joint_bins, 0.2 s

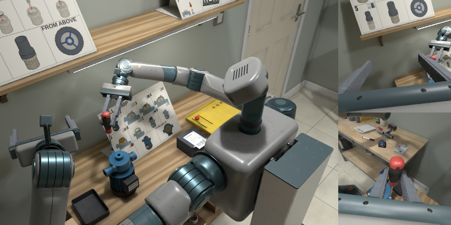R joints 83 7 -68 70 -52 76 -60, 570 197 1157, -47 73 -49, 85 53 -1, 33. L joints 14 75 61 129 -82 89 20, 411 480 1396, 92 -26 -28, -28 -96 -3, 128. Torso joints 721. Base. Camera -305 662 1939, 58 -54 -61, -68 -73 -1

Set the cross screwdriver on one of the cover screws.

127 127 127 125 128 131 126 1 128 128 128 128 128 128 128 255 128 128 128 128
